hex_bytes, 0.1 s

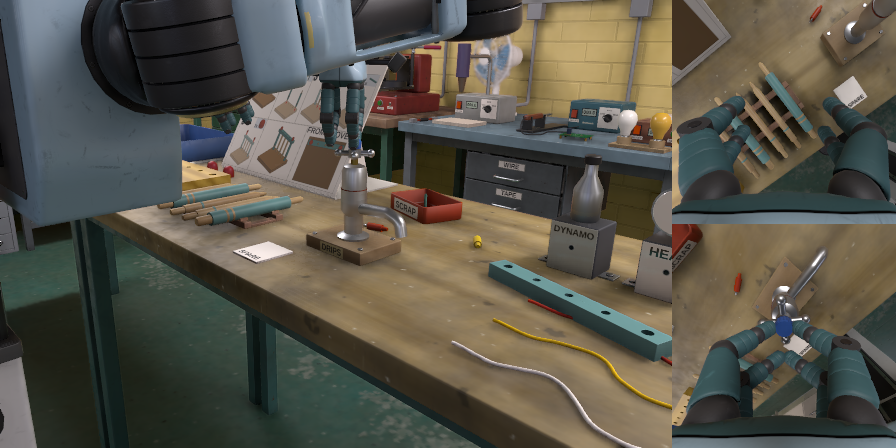R 11 137 871, 0 100 0, -15 0 -99, 13, tips 18 -14 130, 19 15 131, -19 7 128, -19 -6 128. L -172 126 1020, 41 91 3, 9 0 -100, 81, tips 18 48 131, 19 -48 131, -19 -48 131, -19 48 131. Base. Camera 1174, 0 30 95, 100 -1 0

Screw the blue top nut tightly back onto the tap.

8097D4800803804A92FFF800800800800800800800800800800800800800800800800800800469800800800800800800800800800800800800800800800
